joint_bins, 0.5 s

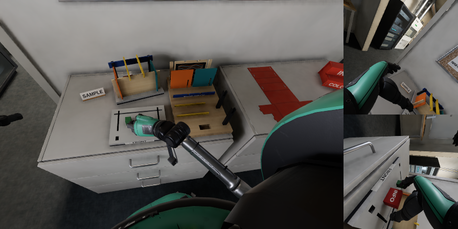R joints -12 14 -19 118 11 -39 -69, 446 -104 782, 72 -26 -64, 31 95 -3, 81, tips 15 -2 124, 23 94 126, 6 95 126, -10 39 62, -21 39 56. L joints -14 17 12 143 25 -52 83, 460 220 1026, 65 -70 -31, -71 -70 10, 96, tips 15 12 123, 21 -106 124, 4 -106 125, -13 -107 122, -28 -104 102. Torso joints 274. Base. Head -26 50. Camera 109 -34 1317, 51 -29 -81, -44 -90 4

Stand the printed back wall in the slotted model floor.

123 127 127 145 122 116 132 217 128 128 128 128 128 128 128 128 128 128 129 130 128 128 129 128 128 128 128 128 128 128 255 128 128 128 128 128 128 128 128 128 128 128 128 128 128 128 128 128 128 128 128 128
